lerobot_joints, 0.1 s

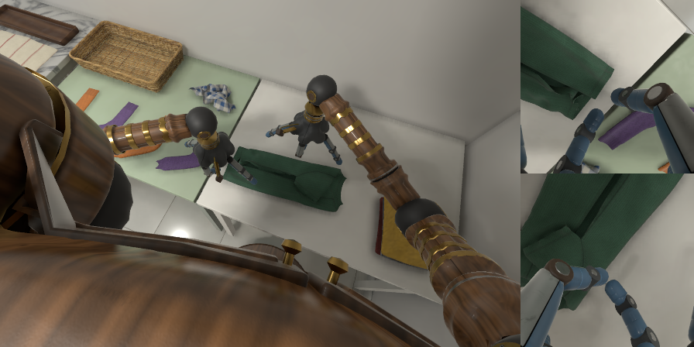R joints 17 37 -70 94 41 -107 63, 572 49 117, -9 0 -100, 99 -5 -9, 2, tips 0 -12 174, 139 0 164, 0 9 172, -140 0 163. L joints 90 60 -125 134 42 -87 45, 405 308 111, 7 0 -100, -99 15 -7, 21, tips 0 20 179, 144 0 159, 0 -20 179, -145 0 158. Torso joints 495. Base. Camera 91 25 916, 38 15 -91, 37 -93 0
{"right_j1.pos": 17.4, "right_j2.pos": 37.4, "right_j3.pos": -69.9, "right_j4.pos": 93.5, "right_j5.pos": 41.0, "right_j6.pos": -107.4, "right_j7.pos": 62.8, "right_grip.pos": 1, "right_thumb_x.pos": 0.0, "right_thumb_y.pos": -11.7, "right_thumb_z.pos": 174.0, "right_index_x.pos": 138.6, "right_index_y.pos": 0.0, "right_index_z.pos": 163.6, "right_middle_x.pos": 0.2, "right_middle_y.pos": 9.4, "right_middle_z.pos": 172.0, "right_ring_x.pos": -140.2, "right_ring_y.pos": 0.0, "right_ring_z.pos": 162.5, "left_j1.pos": 90.4, "left_j2.pos": 60.5, "left_j3.pos": -125.1, "left_j4.pos": 133.8, "left_j5.pos": 41.7, "left_j6.pos": -86.5, "left_j7.pos": 45.0, "left_grip.pos": 11, "left_thumb_x.pos": 0.0, "left_thumb_y.pos": 20.3, "left_thumb_z.pos": 178.9, "left_index_x.pos": 144.3, "left_index_y.pos": 0.0, "left_index_z.pos": 159.2, "left_middle_x.pos": -0.2, "left_middle_y.pos": -20.2, "left_middle_z.pos": 178.6, "left_ring_x.pos": -145.3, "left_ring_y.pos": 0.0, "left_ring_z.pos": 157.7, "t1.pos": 495.0, "forward.pos": 0.0, "left.pos": 0.0, "turn_left.pos": 0.0}

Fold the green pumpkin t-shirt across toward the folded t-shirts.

{"right_j1.pos": 14.6, "right_j2.pos": 39.1, "right_j3.pos": -68.3, "right_j4.pos": 90.5, "right_j5.pos": 42.3, "right_j6.pos": -106.2, "right_j7.pos": 61.9, "right_grip.pos": 11, "right_thumb_x.pos": 0.0, "right_thumb_y.pos": -21.0, "right_thumb_z.pos": 178.8, "right_index_x.pos": 145.6, "right_index_y.pos": 0.0, "right_index_z.pos": 157.2, "right_middle_x.pos": 0.2, "right_middle_y.pos": 20.8, "right_middle_z.pos": 178.6, "right_ring_x.pos": -146.1, "right_ring_y.pos": 0.0, "right_ring_z.pos": 157.7, "left_j1.pos": 92.5, "left_j2.pos": 60.4, "left_j3.pos": -126.1, "left_j4.pos": 134.9, "left_j5.pos": 41.0, "left_j6.pos": -86.5, "left_j7.pos": 46.7, "left_grip.pos": 11, "left_thumb_x.pos": 0.0, "left_thumb_y.pos": 20.6, "left_thumb_z.pos": 178.9, "left_index_x.pos": 146.5, "left_index_y.pos": 0.0, "left_index_z.pos": 157.6, "left_middle_x.pos": -0.2, "left_middle_y.pos": -21.1, "left_middle_z.pos": 179.4, "left_ring_x.pos": -146.1, "left_ring_y.pos": 0.0, "left_ring_z.pos": 157.0, "t1.pos": 495.0, "forward.pos": 0.0, "left.pos": 0.0, "turn_left.pos": 0.0}
